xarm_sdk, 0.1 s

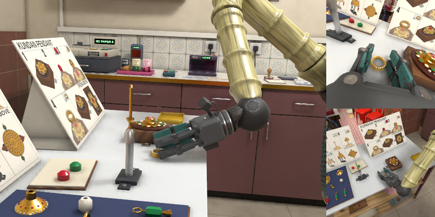R 659 130 880, 93 10 -35, 11 -99 0, 44. Camera 642 962 1152, 2 -98 -21, -100 -3 4
arm.set_servo_cartesian([659.0, 129.8, 879.8, -179.4, -69.5, 5.7])
arm.set_gripper_position(335)

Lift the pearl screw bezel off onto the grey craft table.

arm.set_servo_cartesian([659.2, 130.6, 879.6, -179.3, -69.5, 5.5])
arm.set_gripper_position(427)
